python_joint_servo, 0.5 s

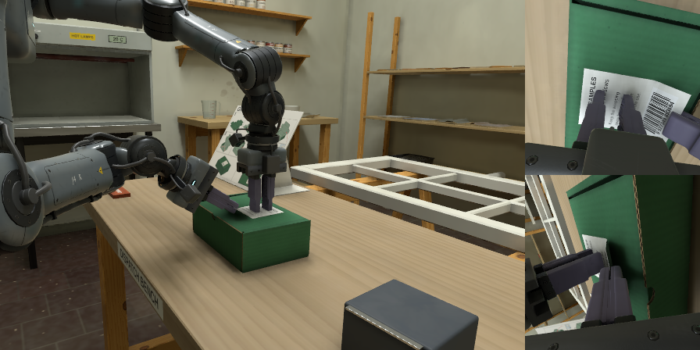R joints -2 30 -61 119 56 -45 -84, 418 -109 100, 83 7 -56, -56 -4 -83, 0. L joints 86 -18 -121 54 -63 14 80, 492 -106 91, 0 0 -100, -100 -8 0, 20. Torso joints 488. Camera 124 -830 339, 44 87 -22, 89 -45 2
right.servo_j([-0.038, 0.516, -1.061, 2.084, 0.977, -0.790, -1.462])
right.gripper.move(0.000)
left.servo_j([1.499, -0.306, -2.110, 0.938, -1.104, 0.240, 1.401])
left.gripper.move(0.020)
torso.move(0.488)

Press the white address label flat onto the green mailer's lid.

right.servo_j([-0.038, 0.516, -1.061, 2.085, 0.978, -0.791, -1.464])
right.gripper.move(0.016)
left.servo_j([1.493, -0.309, -2.114, 0.930, -1.101, 0.244, 1.396])
